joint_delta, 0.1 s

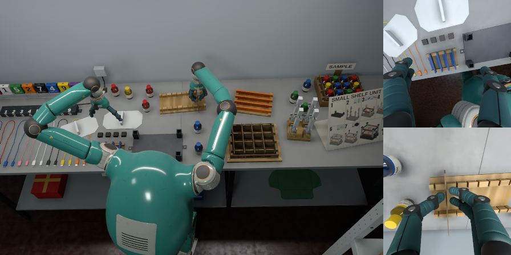R joints 130 38 -89 57 110 -88 -64, 632 -48 87, -2 5 -100, -34 94 6, 8, tips 0 -13 145, 12 12 146, -12 12 147. L joints 75 132 -11 126 -41 98 -49, 294 327 249, 0 0 -100, 0 -100 0, 126, tips 0 75 145, 12 -74 147, -12 -74 147. Torso joints 345. Base. Camera -523 -407 1551, 54 19 -82, 26 -96 -5

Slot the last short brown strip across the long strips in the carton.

R485503502510493515504501t500500500i500499500m500499500 L501500499500500500500500 B500500500
